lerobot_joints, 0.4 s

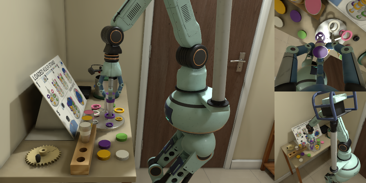R joints -23 15 119 -4 39 115, 365 158 960, 0 1 -100, 1 -100 -1, 35, tips 0 -26 146, 23 13 145, -22 12 146. Torso joints 278. Base. Camera 349 1044 1292, -10 -94 -33, -99 9 7
{"j1.pos": -22.5, "j2.pos": 14.8, "j3.pos": 119.4, "j4.pos": -3.9, "j5.pos": 38.7, "j6.pos": 114.8, "grip.pos": 25, "thumb_x.pos": 0.0, "thumb_y.pos": -25.8, "thumb_z.pos": 146.0, "index_x.pos": 22.6, "index_y.pos": 12.7, "index_z.pos": 145.5, "middle_x.pos": -21.9, "middle_y.pos": 12.2, "middle_z.pos": 145.6, "t1.pos": 278.4, "forward.pos": 0.0, "left.pos": 0.0, "turn_left.pos": 0.0}

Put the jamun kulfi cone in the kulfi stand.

{"j1.pos": -22.1, "j2.pos": 20.4, "j3.pos": 120.8, "j4.pos": -4.6, "j5.pos": 31.6, "j6.pos": 115.3, "grip.pos": 14, "thumb_x.pos": 0.0, "thumb_y.pos": -10.8, "thumb_z.pos": 139.9, "index_x.pos": 5.6, "index_y.pos": 0.7, "index_z.pos": 136.5, "middle_x.pos": -4.7, "middle_y.pos": 1.3, "middle_z.pos": 137.5, "t1.pos": 278.4, "forward.pos": 0.1, "left.pos": 0.0, "turn_left.pos": 0.0}
